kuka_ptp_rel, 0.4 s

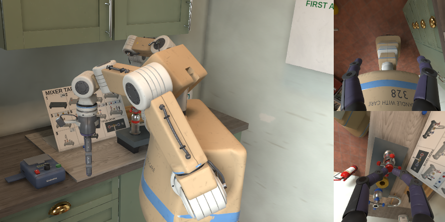R joints 25 138 -61 79 -72 47 102, 34 -705 238, 0 -1 -100, 65 -76 1, 9, tips 0 -11 146, 0 14 147. L joints 156 -15 -114 83 -46 67 -68, 283 -33 307, 0 0 -100, 0 -100 0, 126, tips 0 75 146, 0 -74 147. Torso joints 550. Base. Camera 311 1015 864, -23 -91 -35, -97 22 6

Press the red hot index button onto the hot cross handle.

R: GRIP(0.0)
R: SET_thumb({thumb_x 0.0, thumb_y 4.9, thumb_z -0.4})
R: SET_index({index_x 0.0, index_y -5.2, index_z 0.1})
